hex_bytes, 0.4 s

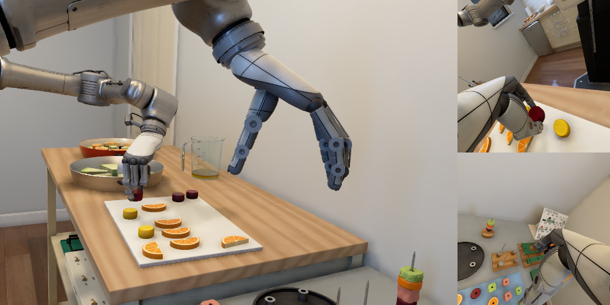R 77 113 504, 0 100 0, 96 0 -27, 104, tips 9 -10 133, 25 112 135, 7 113 135, -11 113 131. L -207 297 969, 1 100 0, 21 0 98, 16, tips 15 -28 134, 16 -73 135, 7 -47 76, -11 -44 67. Base. Camera 385, 1 19 98, 100 -7 0

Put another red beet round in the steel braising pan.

8067FC7FD800800800000800800800800800800800800800800800800A10BF47367F7804798FCE8017FD80D8008008008017FF7DF8007F37DE800800800
